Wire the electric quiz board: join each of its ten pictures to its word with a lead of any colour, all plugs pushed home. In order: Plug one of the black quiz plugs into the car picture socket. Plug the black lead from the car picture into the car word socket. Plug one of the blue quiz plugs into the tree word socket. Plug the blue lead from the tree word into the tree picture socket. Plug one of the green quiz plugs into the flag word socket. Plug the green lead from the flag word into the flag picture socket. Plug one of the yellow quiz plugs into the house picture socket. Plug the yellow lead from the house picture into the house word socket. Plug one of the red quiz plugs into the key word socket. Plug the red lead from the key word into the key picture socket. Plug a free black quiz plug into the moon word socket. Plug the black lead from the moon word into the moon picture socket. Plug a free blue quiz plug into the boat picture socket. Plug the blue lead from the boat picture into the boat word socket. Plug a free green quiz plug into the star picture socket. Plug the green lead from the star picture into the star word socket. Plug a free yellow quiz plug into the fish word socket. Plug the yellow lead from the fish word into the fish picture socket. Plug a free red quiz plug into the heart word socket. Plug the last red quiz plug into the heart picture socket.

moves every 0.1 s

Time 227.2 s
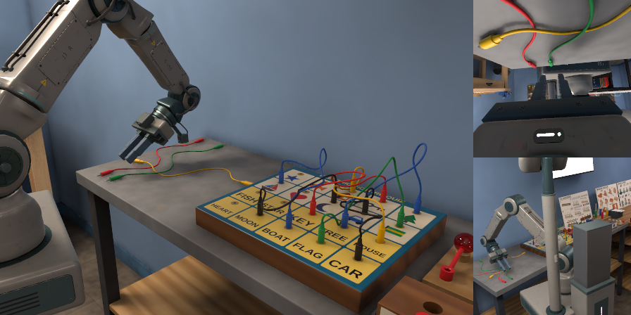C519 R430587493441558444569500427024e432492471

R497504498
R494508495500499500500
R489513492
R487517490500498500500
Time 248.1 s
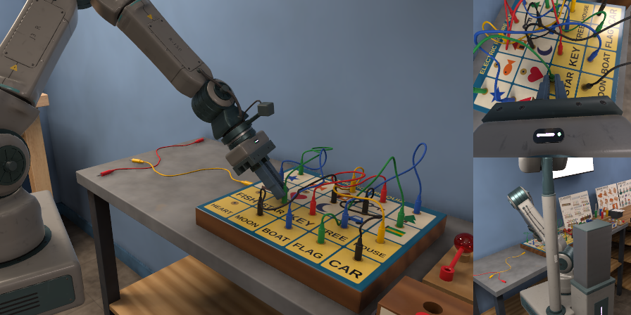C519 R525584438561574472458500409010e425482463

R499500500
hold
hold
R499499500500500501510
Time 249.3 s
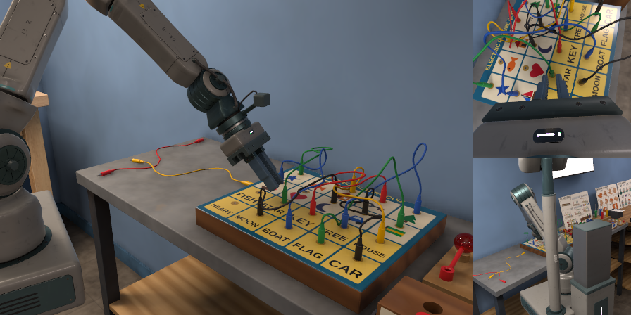C519 R521579439558577473458500409016e420477457

R489471506505500511500
R493465502507500514500
R496462501508500515500
R498461502508500516500
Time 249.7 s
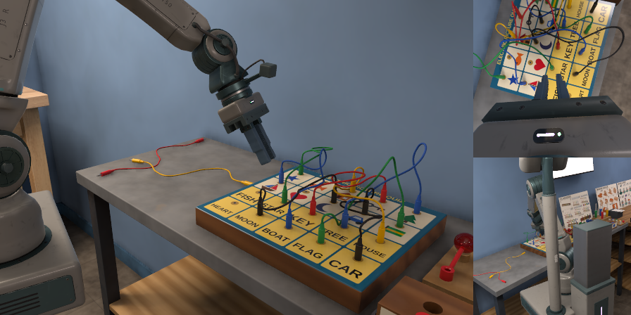C519 R517566441543588480458500409016e419468436

R499462501508500516500
R499465501507500515500
R498472501506500512500
R499482501504500508500
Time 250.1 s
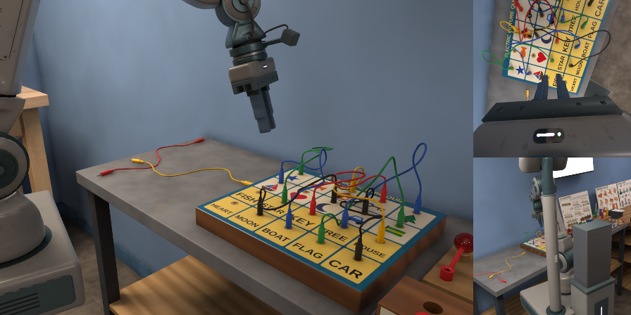C519 R517552442524596489458500409016e421466430

R500492500502499504500
hold
hold
R500500500
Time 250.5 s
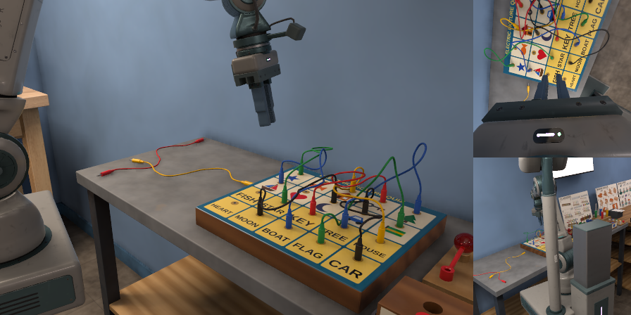C519 R517549442520597491459500409016e422467430

R497500503501501501508
R492501508501501503500
R484503516503500506500
R474504526505499509500
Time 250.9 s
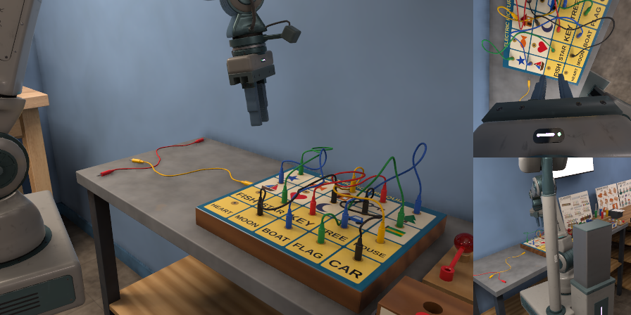C519 R512550446514599494458500409024e421467430

R466506532506499512500
R463510536506500514500
R463514537507500515500
R463516537507500515500
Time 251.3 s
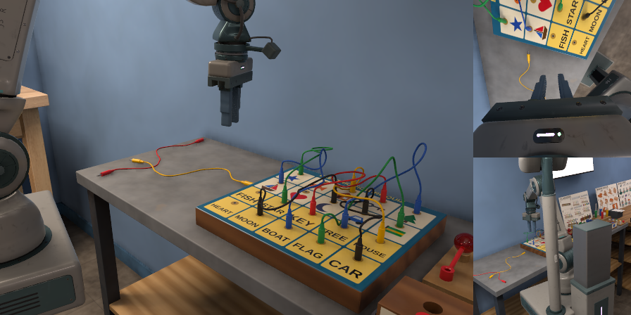C519 R496555461494600502458500409024e420467431

R463517536507499515500
R463519536507499515500
R464519536508500515500
R464518536508500515500
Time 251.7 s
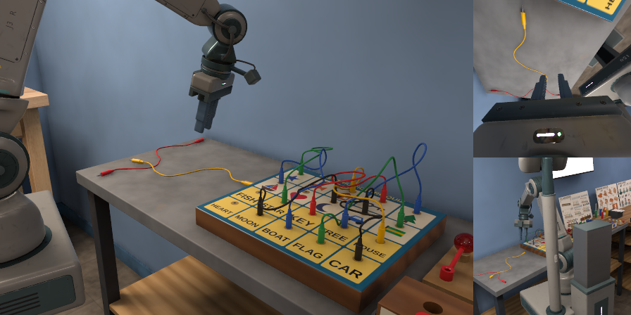C519 R480563476473596512459500409024e423468435

R464518535507500515500
R464518536507499514500
R464519536507499514500
R464518536507500515500
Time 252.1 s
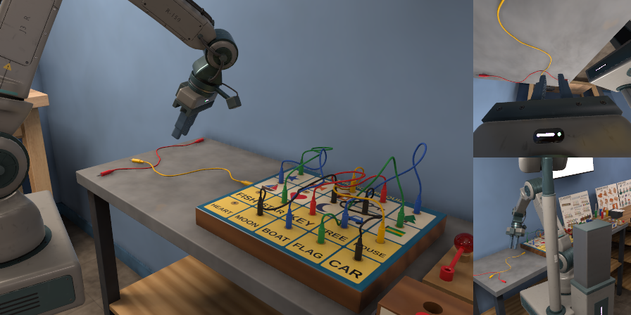C519 R464571491454586520460499408024e426471441

R465518536507500515500
R465518535508500515500
R465519534508500514500
R467519533507500514500
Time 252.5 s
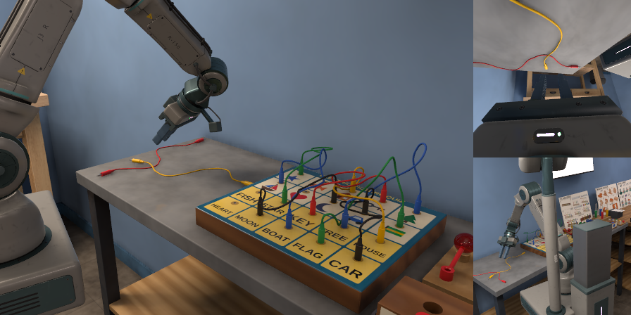C519 R449579505436572528460500408024e432477449

R470519531506500514500
R474520527506500513500
R480517521505500509500e511517519
R487512514503500505500
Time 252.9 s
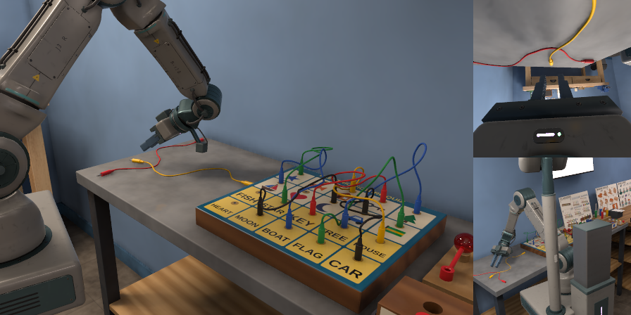C519 R438586516426559532461500408024e437485458

R492506507502500503500
R497503502
hold
R500500500
hold
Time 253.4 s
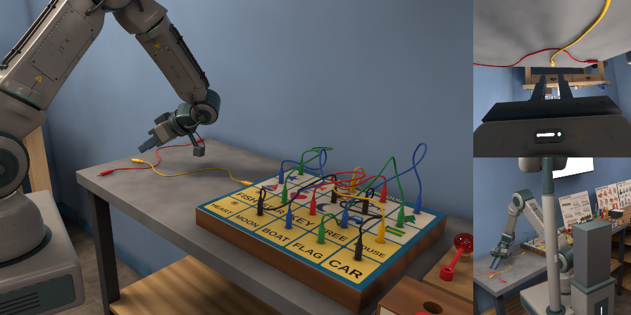C519 R437588517425557532460500408024e438486460

R498502501
R495505502
R490510503500501500500
R486515504
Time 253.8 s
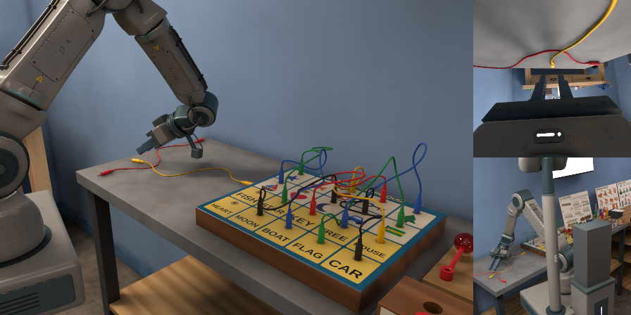C519 R435590517425557533460500408024e438487460

R486518504500501500500
R491517503
R496513502500501500500
R499509500
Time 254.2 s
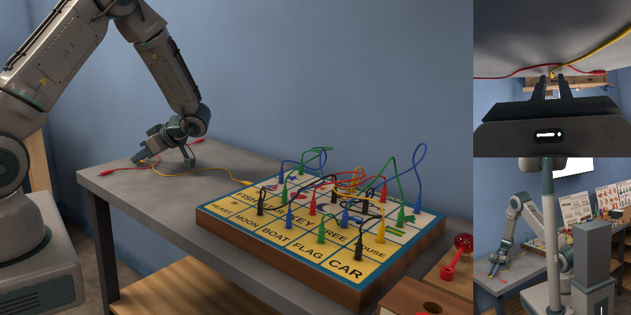C519 R431597519425557534459500409024e439490463

R500505500
hold
hold
R500502500500500499476
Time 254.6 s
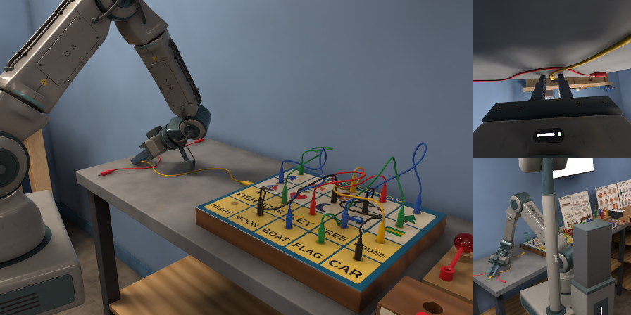C519 R430597519425557534459500409023e440490464

hold
hold
R501502501
R501500501
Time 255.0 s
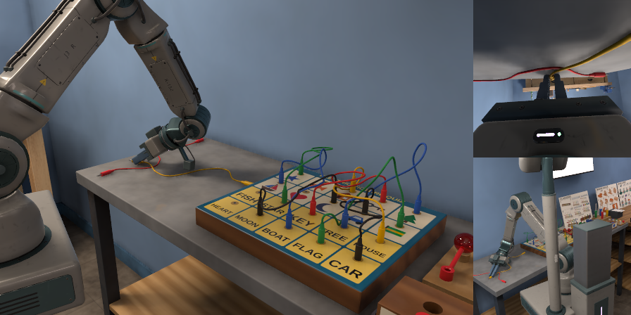C519 R430597518425557534459500409009e440490464

R501496501
R500489501499499499500
R500480500499496497500
R502474500498493495500
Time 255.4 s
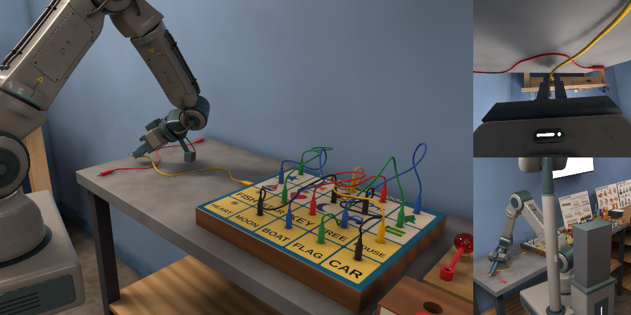C519 R431592519426560531462500407009e437487462

R504472500497489492500
R508472498496486490500
R513472496496485488500
R517473494497485488500
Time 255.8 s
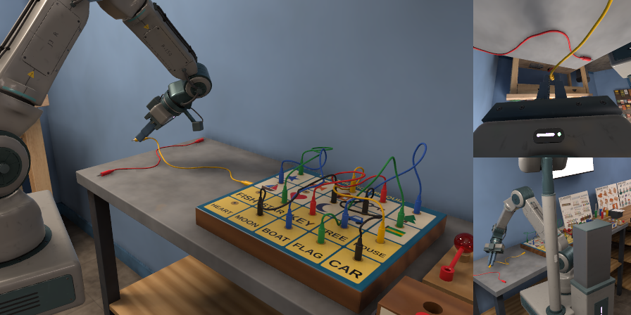C519 R435580518432572513481500402009e430482459

R518474493498485488500
R519475493498485488500
R519475492499485488500
R519475492500485488500
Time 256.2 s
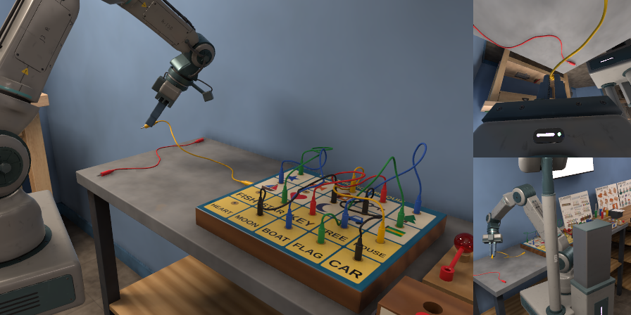C519 R443569515444583498503500400009e426478457

R519475492501485488500
R518475492501485488500
R517475492501485488500
R517475492502485488500
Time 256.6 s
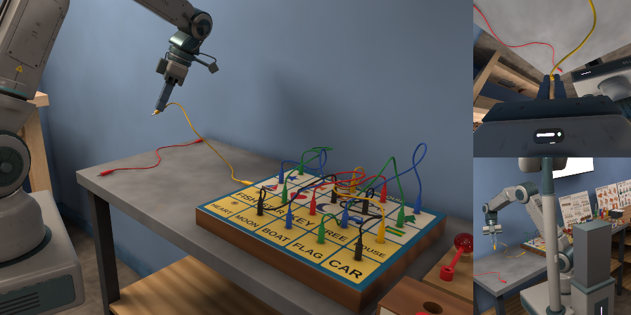C519 R451558512461591490525500403009e422475453

R517475491503485488500
R517475491504485489500
R517475491504485489500
R517475490505485489500
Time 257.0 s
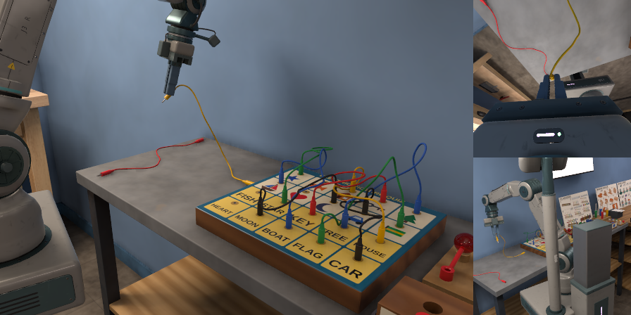C519 R458548509478597489546500411009e418471447

R516475490506485489500
R516475489506485489500
R517476490506485490500
R517476490507485490500
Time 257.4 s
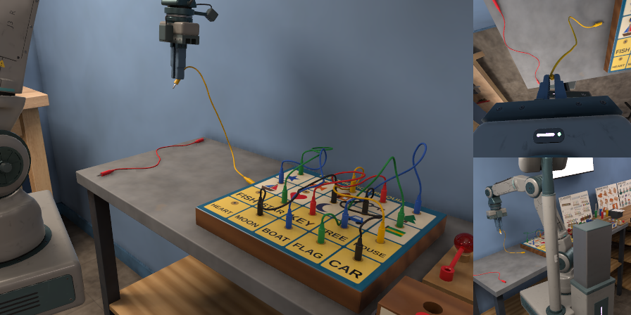C519 R465537504495600496565500424009e414467439

R517475489508485491500
R516475488509485491500
R517476488509485491500
R517476488509485492500
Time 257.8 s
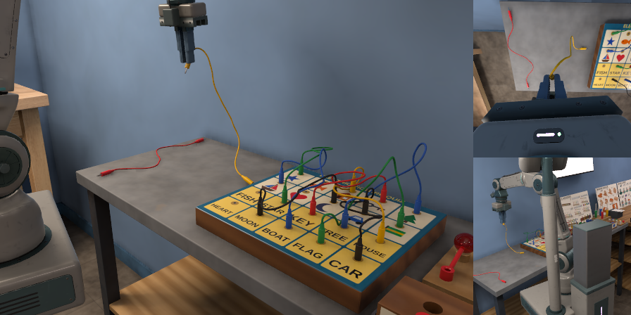C519 R473527500507599509580500440009e410464429

R517476488509485493500
R517476488510485493500
R517476487511485494500
R517476487511485495500
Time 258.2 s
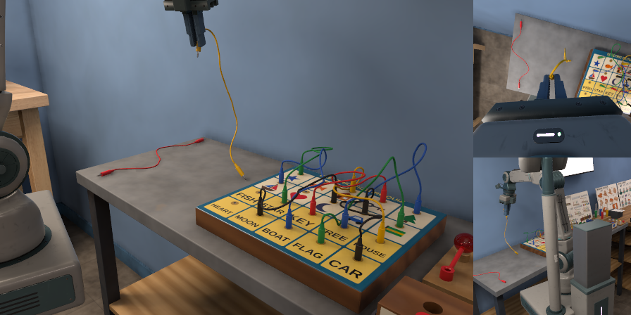C519 R480516495512596527591500459009e407462421

R518477488511485495500
R518477488511485496500
R518477487512485496500
R519477486512485497500
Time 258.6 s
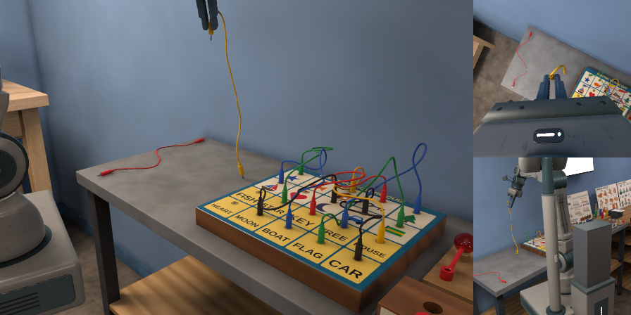C519 R488507489509589545598500480010e407462418

R518478487511486498500
R515482490509488499500
R511488493507491499500
R506492496504495499500
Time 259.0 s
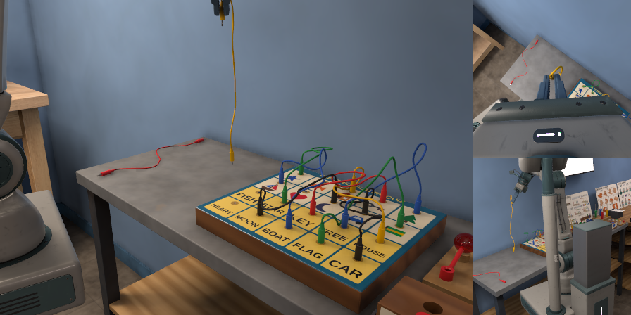C519 R494500485503583556600500496009e411462419

R502497498
hold
R500500500500500500500
hold
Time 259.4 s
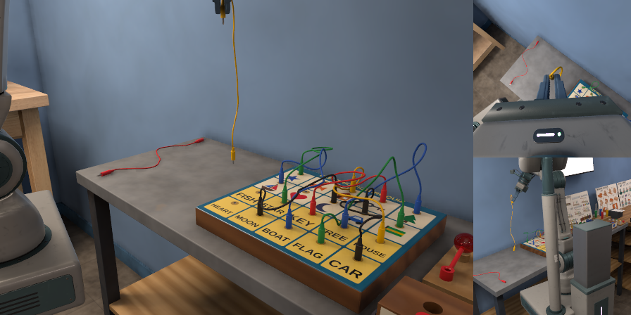C519 R494499485502583556600500497009e411462419

R500500500
hold
hold
hold
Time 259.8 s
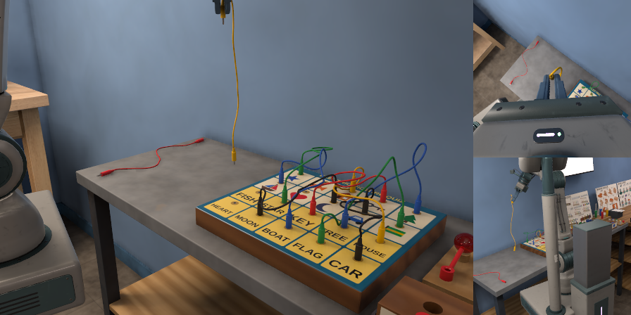C519 R494499485502583556600500496009e411462419

hold
hold
R497501502
R493501505
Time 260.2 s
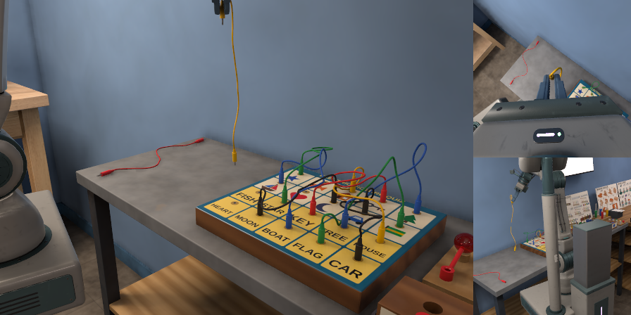C519 R493500486502583556600500496009e411462419

R487501509
R482501512
R479502514
R478501515
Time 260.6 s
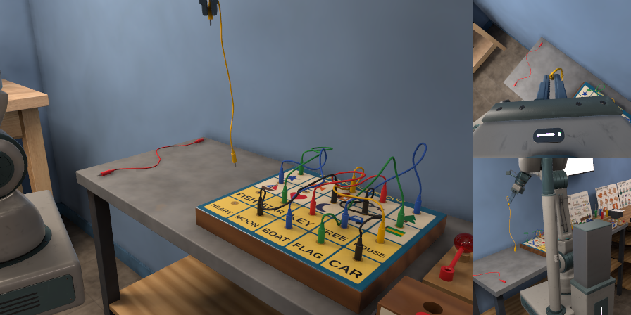C519 R486500491502583556600500496009e407462416

R477502516
R477502515
R478502515500502500500
R478501515500504501500
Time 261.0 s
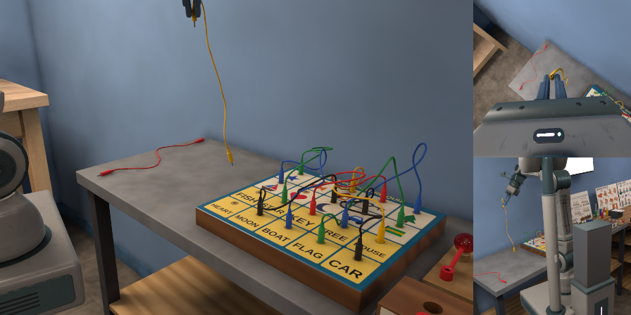C519 R476501497503583556600500494009e402461413

R477501516500505500500
R479502514500505500500
R483505510500505500500
R489509505500506500500
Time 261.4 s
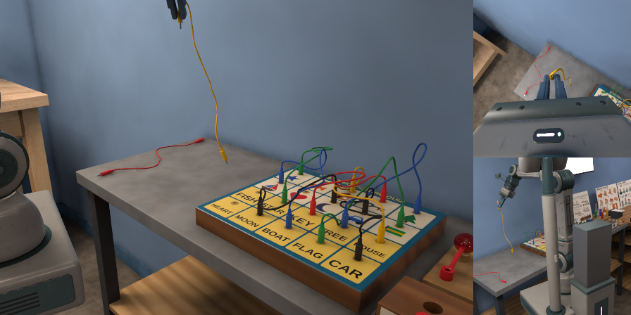C519 R468503502507583556599500487009e398461410

R501516494500506500500
R512520485500506500500
R524524476500506500500
R530526471500507500500
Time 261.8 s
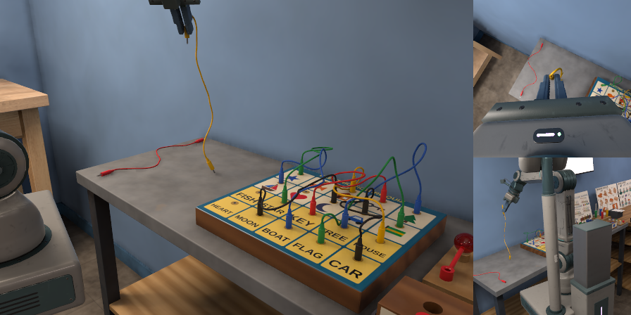C519 R474511495512583555598500478009e396461408

R532527469500506500500
R532529468500506500500
R530532468500506500500
R527534468500507500500
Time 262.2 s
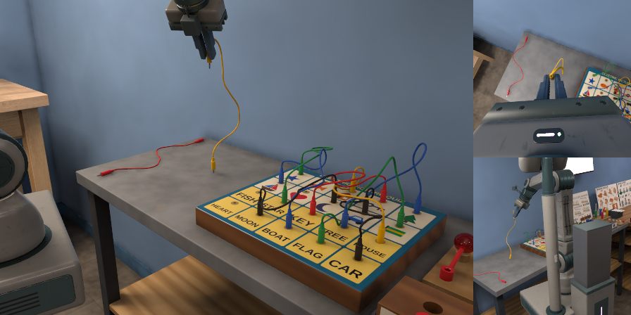C519 R487524482517583554595500469009e399461410

R524536468500506500500
R523537468500506500500
R523537468500506500500
R523537468500506500500
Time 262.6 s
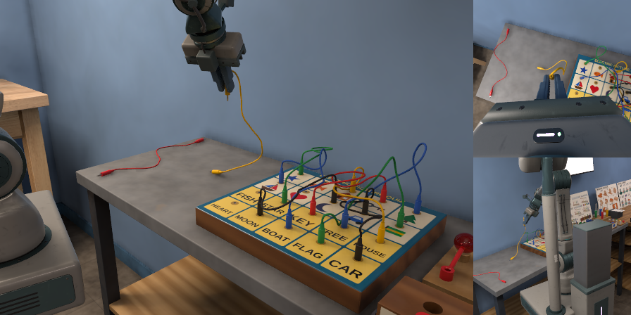C519 R498540469522582552592501461009e404461412

R523537469500507500500
R522537471500507500500
R520537474499506499500
R518537477499506499500
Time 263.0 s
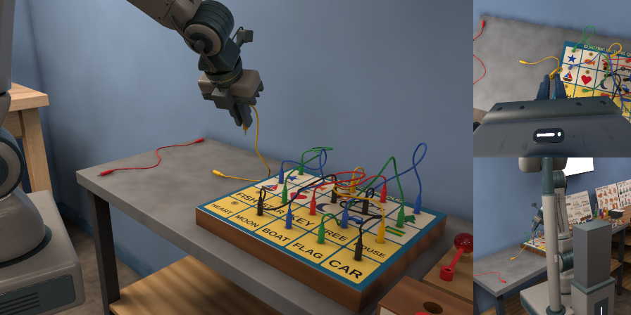C519 R507556457527583550588500453009e414463417

R516537479500506500500
R514536481500506500500e526508513
R511533485500506500500
R508530490500505500500
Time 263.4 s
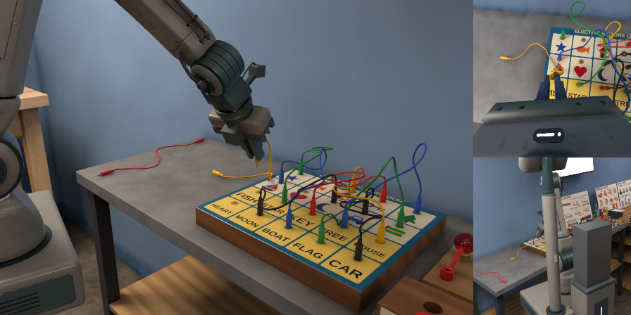C519 R512571450531583547584500445009e424466422

R505526493500504500500
R502521497
R500514500
R500509500
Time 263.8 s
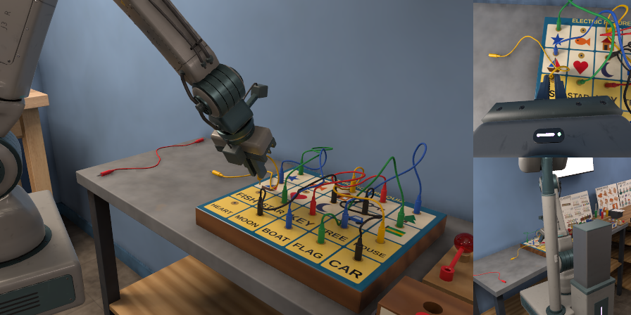C519 R513579448532583546582500443009e431468424

R500505500
hold
hold
hold
R500502500
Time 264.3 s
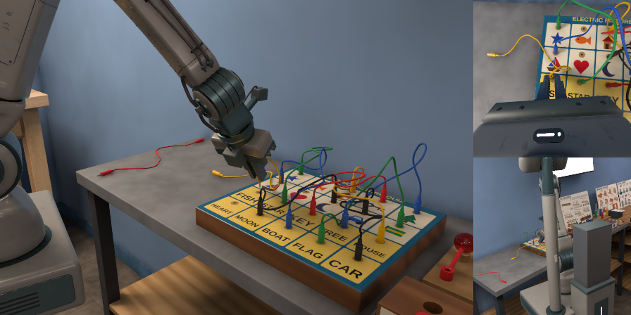C519 R513580448532583546582500443009e432469424

R499505500499501501500
R499507500498501501500
R499507500498500501500
R500506499
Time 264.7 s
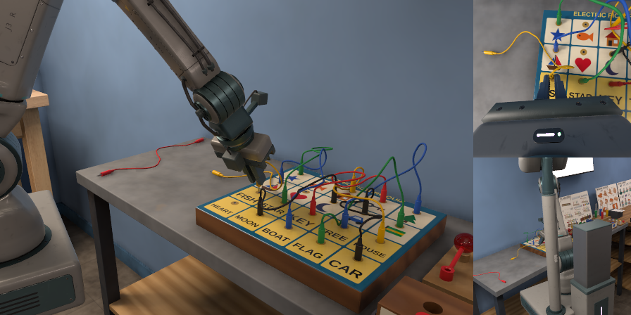C519 R513583448531584544582500443009e433469425

R501505499
R500503500
hold
hold
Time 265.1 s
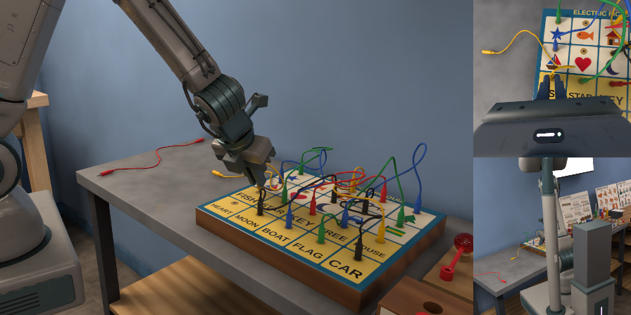C519 R513583448531584544582500443009e434470425

R500504500
R500508500
R500511500
R500511500
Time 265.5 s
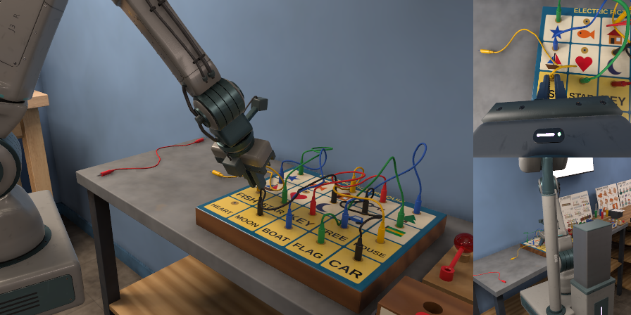C519 R513585448532584545582500443009e435470425

R500510500
R500507500
R500502500
R500500500
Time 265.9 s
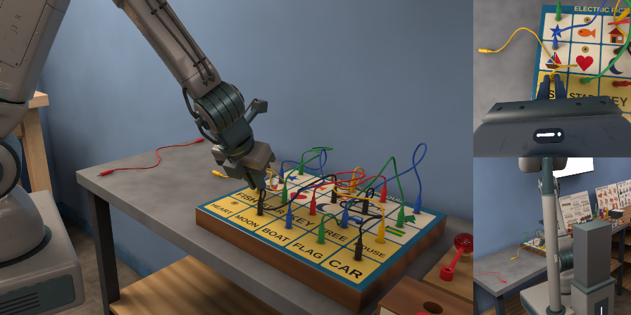C519 R513586448531584545582500443009e436471426

R500499500
hold
hold
R500499500500500500510
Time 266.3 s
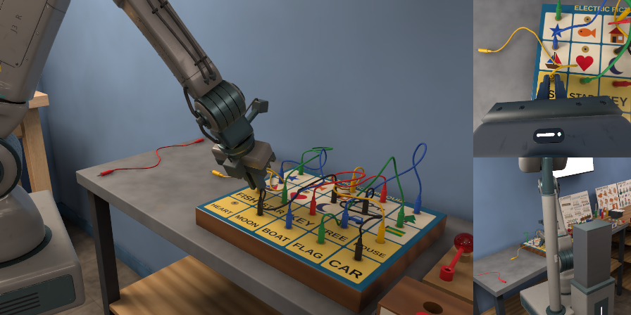C519 R513586448531584544582500443009e436471426

R500499500500500500507
hold
hold
R499498499
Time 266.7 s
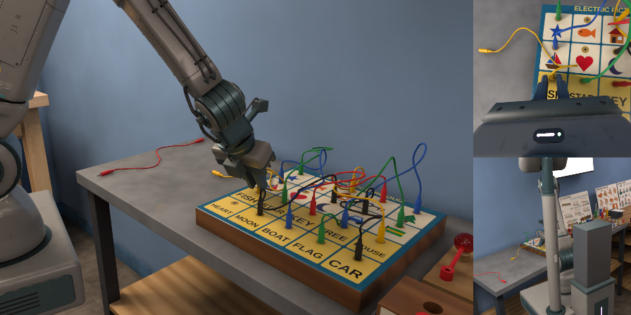C519 R513586448531584544582500443016e435471426

R497493496
R494486492499500501500
R491479489498500502500
R491473490495500504500
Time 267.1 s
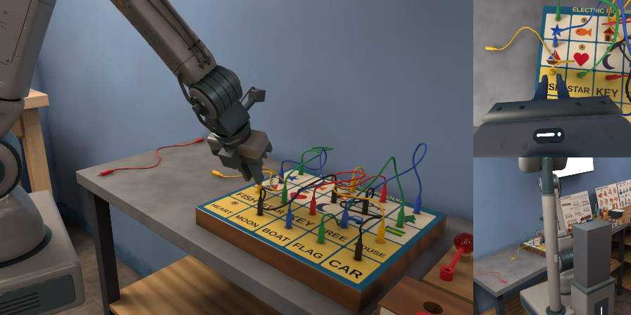C519 R510579445529586542582500443016e430468424

R494468492490500507500
R496465494487500510500
R498464496486500511500
R499463497485500511500
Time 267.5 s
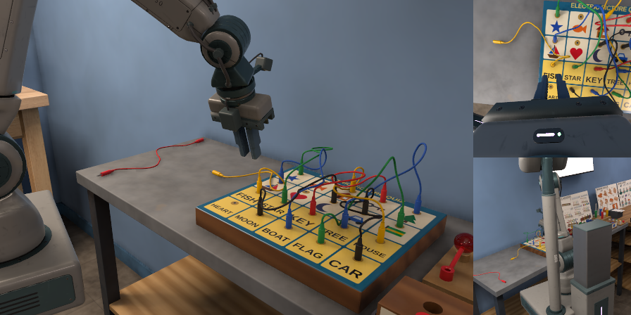C519 R509564443518595526582500443016e422465423

R500462498485500511500
R500465498486500510500e501503513
R500472499489500508500
R500481500492500505500
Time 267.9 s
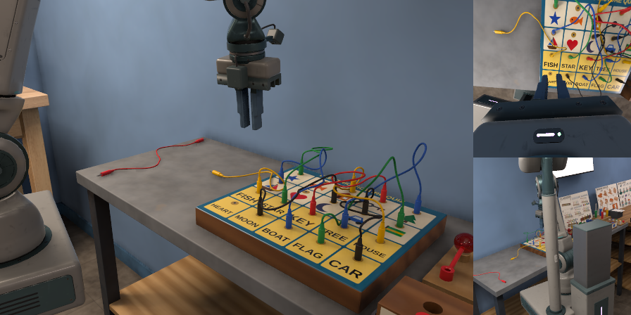C519 R509550442506599508582500443016e421466428

hold
R500498500499500501500
hold
hold
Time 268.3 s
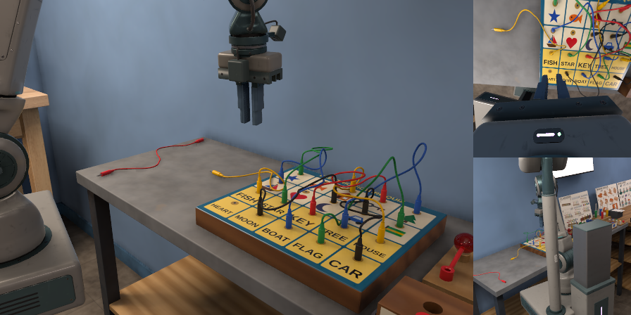C519 R509549442505600506582500443016e422466429

R499501503499502501508
R498501506498505502500
R496502511496509503500
R494503515495512505500
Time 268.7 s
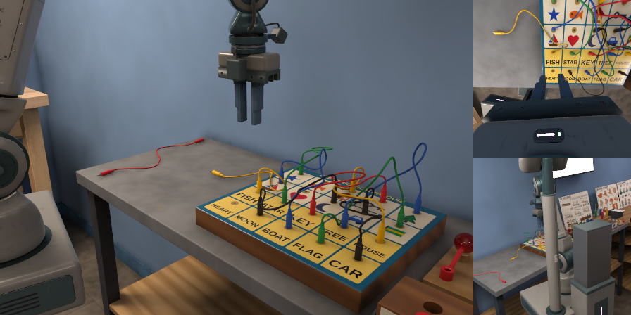C519 R507550445502600502576500435024e422467431

R494504518494514506500
R494504519494515507500
R493506519494516508500
R494508518494516508500
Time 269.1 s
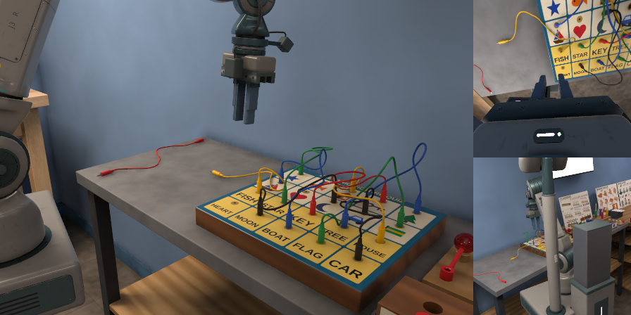C519 R504552453491599493560500420024e426470438

R495510517495516508500
R495511516496516508500
R495512515496516509500
R495513515496516509500
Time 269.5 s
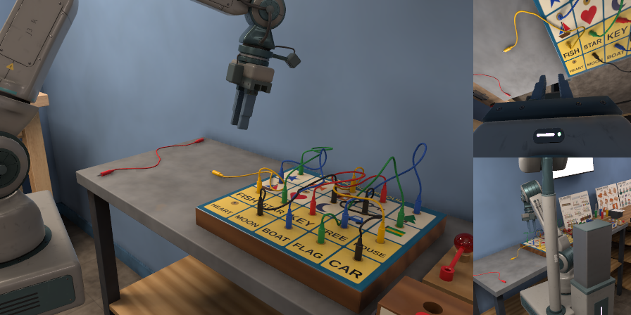C519 R502557460477597490539500408024e431476447

R495513515497516509500e515517519
R495512515498515509500
R496512515498515510500
R496512515499516510500
